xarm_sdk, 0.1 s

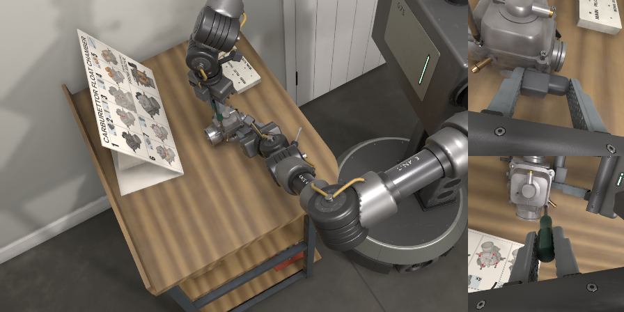R 594 -87 988, 0 0 -100, -58 81 0, 18. L 523 -86 834, 19 -79 -58, -97 -24 0, 50. Base. Camera 623 654 1989, -3 -50 -86, -96 26 -12
right.set_servo_cartesian([594.3, -87.4, 988.0, 179.9, 0.3, -144.4])
right.set_gripper_position(136)
left.set_servo_cartesian([523.3, -86.1, 833.6, 179.9, -54.8, -76.2])
left.set_gripper_position(388)
base.move(0.0, 0.0, 0.0)

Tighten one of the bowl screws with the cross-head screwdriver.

right.set_servo_cartesian([594.5, -88.4, 994.8, 180.0, 0.0, -144.3])
right.set_gripper_position(11)
left.set_servo_cartesian([523.3, -86.2, 833.5, 180.2, -54.8, -76.3])
left.set_gripper_position(316)
